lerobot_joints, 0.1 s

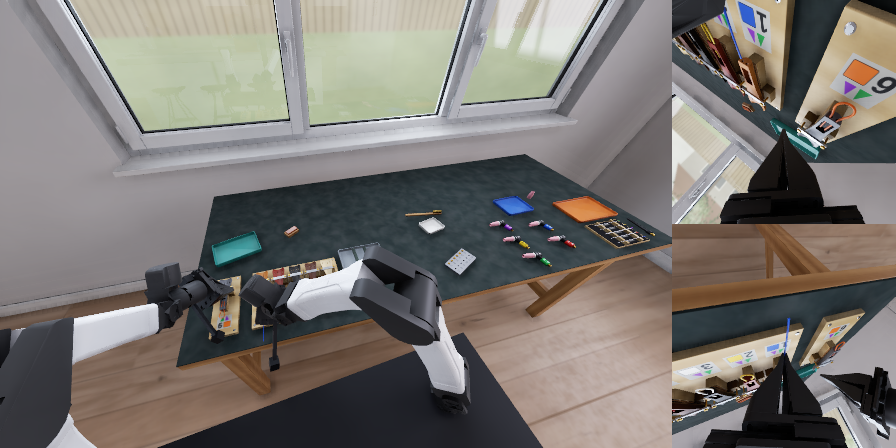R joints 52 29 106 6 106 57, 376 86 47, 58 30 -75, 5 91 40, 1. L joints 6 17 129 -15 69 36, 481 172 73, 67 -43 -60, -8 77 -64, 0. Camera 32 -25 710, 69 -22 -69, -30 -95 0
{"right_j1.pos": 52.1, "right_j2.pos": 29.5, "right_j3.pos": 106.2, "right_j4.pos": 6.1, "right_j5.pos": 106.1, "right_j6.pos": 57.3, "right_grip.pos": 1, "left_j1.pos": 5.7, "left_j2.pos": 16.7, "left_j3.pos": 128.7, "left_j4.pos": -15.1, "left_j5.pos": 68.7, "left_j6.pos": 35.7, "left_grip.pos": 0}

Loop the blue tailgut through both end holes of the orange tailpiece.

{"right_j1.pos": 51.6, "right_j2.pos": 29.8, "right_j3.pos": 105.9, "right_j4.pos": 6.0, "right_j5.pos": 105.8, "right_j6.pos": 56.9, "right_grip.pos": 0, "left_j1.pos": 5.7, "left_j2.pos": 16.7, "left_j3.pos": 128.7, "left_j4.pos": -15.1, "left_j5.pos": 68.7, "left_j6.pos": 35.7, "left_grip.pos": 0}
